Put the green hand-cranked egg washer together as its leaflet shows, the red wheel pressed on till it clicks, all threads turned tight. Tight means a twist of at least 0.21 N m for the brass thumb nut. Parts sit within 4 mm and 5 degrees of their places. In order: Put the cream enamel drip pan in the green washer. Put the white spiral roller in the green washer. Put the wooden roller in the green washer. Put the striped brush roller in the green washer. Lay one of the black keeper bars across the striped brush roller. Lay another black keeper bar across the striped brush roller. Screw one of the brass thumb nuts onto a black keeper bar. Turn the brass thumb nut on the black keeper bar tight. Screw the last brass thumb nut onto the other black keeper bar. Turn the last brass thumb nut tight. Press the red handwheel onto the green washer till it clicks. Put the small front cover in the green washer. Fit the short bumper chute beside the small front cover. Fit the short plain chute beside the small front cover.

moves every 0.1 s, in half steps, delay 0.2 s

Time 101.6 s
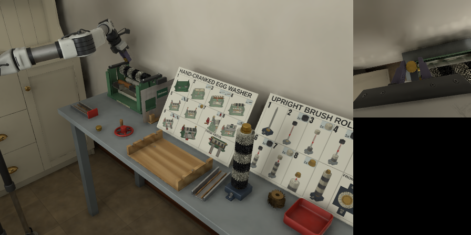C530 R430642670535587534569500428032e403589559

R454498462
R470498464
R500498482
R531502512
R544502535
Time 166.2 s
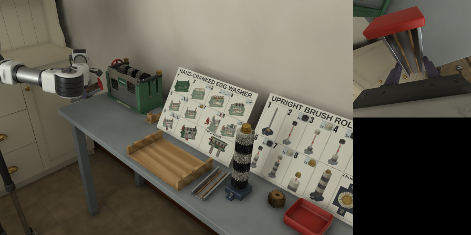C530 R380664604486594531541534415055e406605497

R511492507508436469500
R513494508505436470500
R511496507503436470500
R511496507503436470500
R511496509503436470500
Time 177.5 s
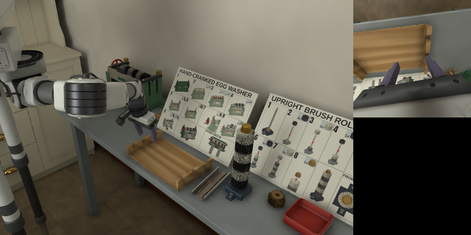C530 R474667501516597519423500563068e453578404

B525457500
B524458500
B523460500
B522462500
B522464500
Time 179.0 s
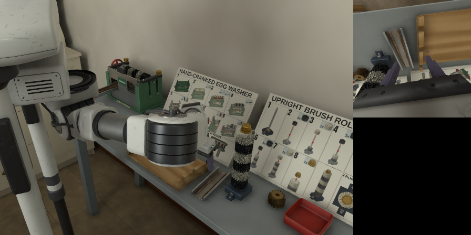C530 R522667460516597519422500563068e499578364

B504494500
hold
hold
hold
hold
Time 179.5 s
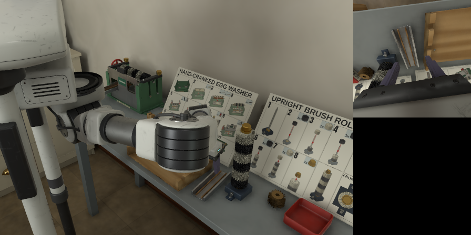C530 R525667457516597519422500563068e502578362

hold
hold
hold
R502510496
R505522493
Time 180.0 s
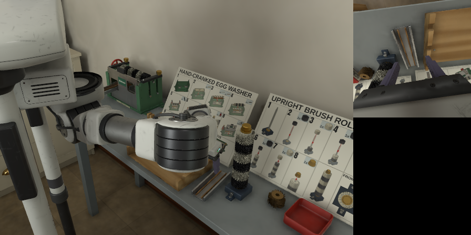C530 R525667457516597519422500563068e502578362

R507538489
R508550487
R509556493
R508554499
R507548505
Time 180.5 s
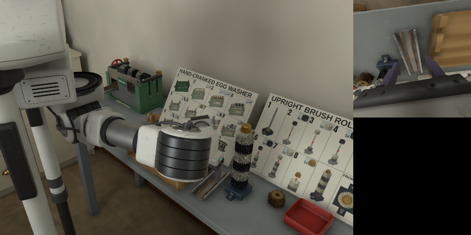C530 R527678455516597519422500563068e503584362

R507540507
R505526505
R502514502
hold
hold
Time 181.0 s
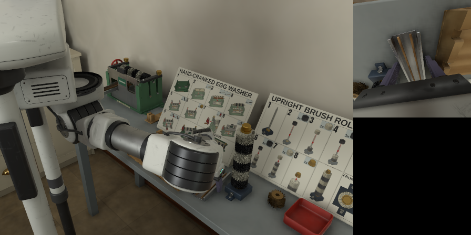C530 R528687456516597519422500563068e506591364

R500500500
hold
R500500500500500502473
hold
hold
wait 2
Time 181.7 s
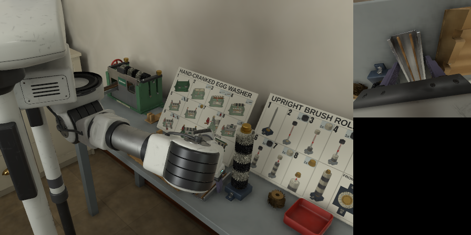C530 R528687456515597519422500563068e506591364

hold
hold
hold
R500484500
R498464500
R490436499498502500500e487460492
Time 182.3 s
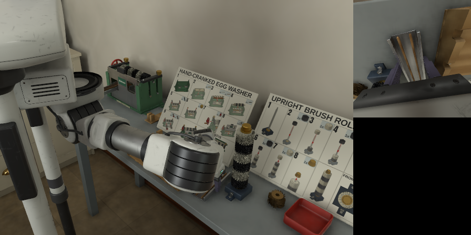C530 R529686456515597519422500563055e506590364

R477418503
R461416522498502498500
R449428542496502496500
R441446562
R435460573500502498500
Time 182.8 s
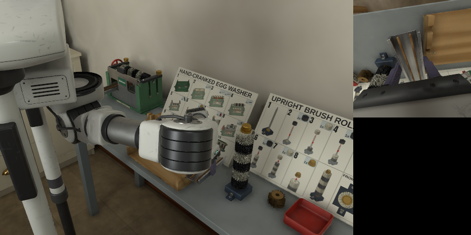C530 R521667460517597517424503564055e505577366

R433470577502504500500
R432478579504502500500
R432484583504500500500
R432486585506500503500
R432488585507502505500
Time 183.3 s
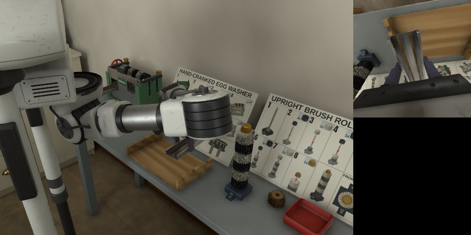C530 R502659481519597518425502566055e518574388

R430490582507502505500
R430492582507500505500
R430494584507500507500
R430494584507500507500
R428494582507500507500e502522607
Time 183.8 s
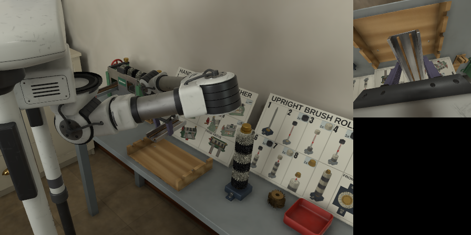C530 R484657504514596523426495567055e525577418

R428496582507500507500
R430498582505500507500
R430498582503500506500
R430496581503500506500
R430496581502500504500
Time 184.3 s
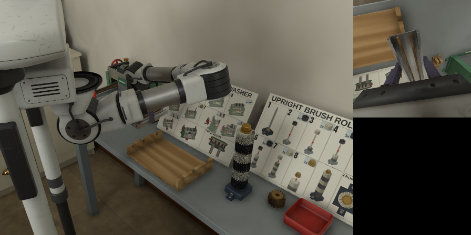C530 R464656526508596528427487567055e522582448

R430498581500500504500
R430500581500502504500
R432498581498502504500
R432498581496500502500
R432500581494502499500
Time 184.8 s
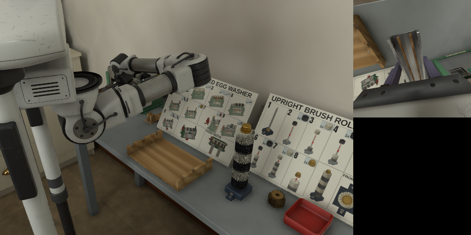C530 R445655548505596526428485568055e510585474

R432500579492502499500
R434500579490502497500
R436502581488502497500
R442504582487504494500
R457508578489504495500
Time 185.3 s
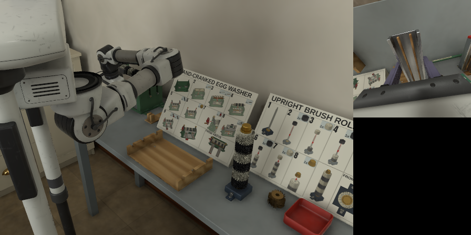C530 R427656570507598517429493570055e487588497

R474512569490502497500
R497512546
R511508525
R513504510
R506502503
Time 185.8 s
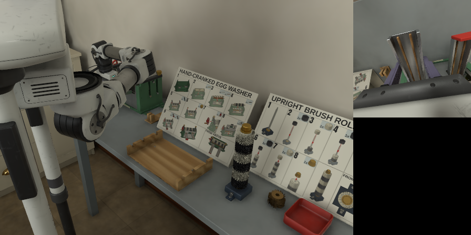C530 R421658585509599509430500572055e468592506

hold
hold
hold
R502500502
R504500504502500498500
R505500507
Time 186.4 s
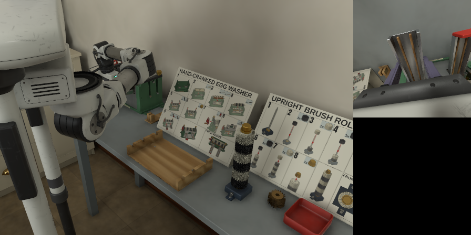C530 R422659586509599510430500572055e468592506

R507500509
R509502509
R509502507
R507502507
R507502507
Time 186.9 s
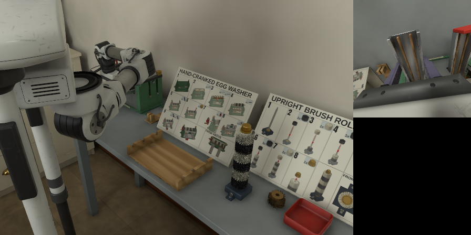C530 R424659588510599510430500572055e468593507

R507502507
R507502507
R507502507
R507500509
R507500509
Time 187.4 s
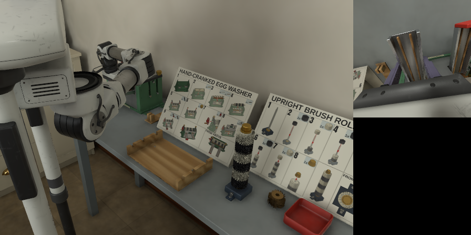C530 R426660590510599510430500572055e467593507

R507500507
R507500507
R509500507
R507500507
R507502507
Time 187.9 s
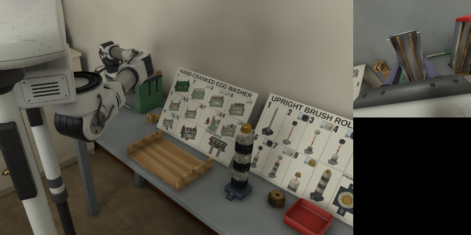C530 R428660592510599510430500572055e466594507

R507502509
R509500509
R505500505
R504500502
hold
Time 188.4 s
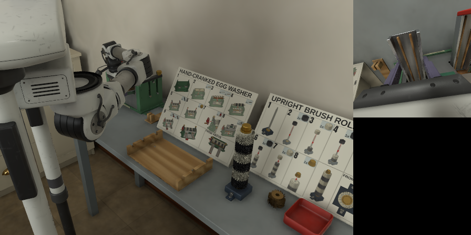C530 R430661594510599510430500572055e465595508

hold
R502500500500500500513
hold
hold
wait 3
R498500500
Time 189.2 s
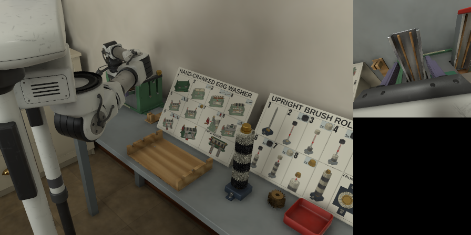C530 R430661594510599510430500572068e465595508

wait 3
R498490500
R498476498
R495454493
R491436489
R482428484
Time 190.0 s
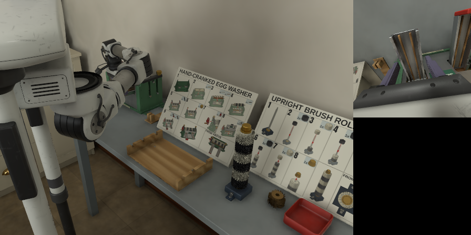C530 R429655593510599510430500572068e466592507

R476428477
R476434477
R480444482
R485462486
R491480491
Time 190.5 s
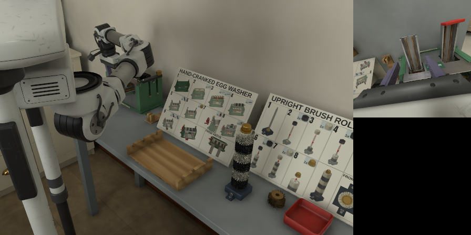C530 R424637588510599511430499572068e467582506

R496490496
hold
hold
hold
hold
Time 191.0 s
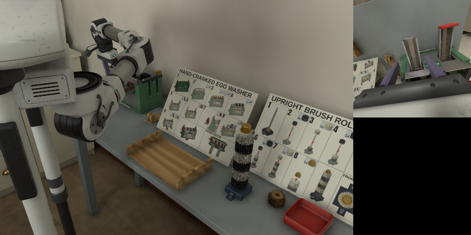C530 R423634587510599510430500572068e467580505

hold
hold
hold
hold
hold
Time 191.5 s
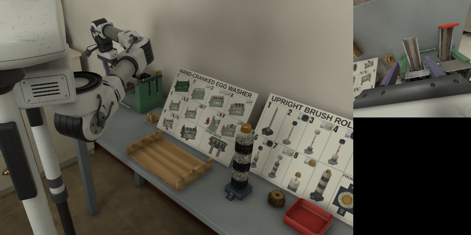C530 R423634587510599510430500572068e467580505

hold
hold
hold
hold
hold
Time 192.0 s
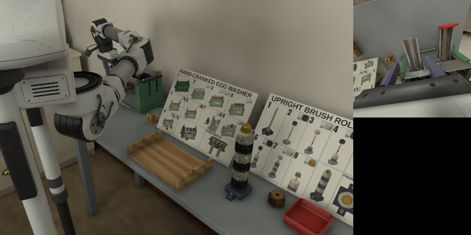C530 R423634587510599510430500572068e467580505

done
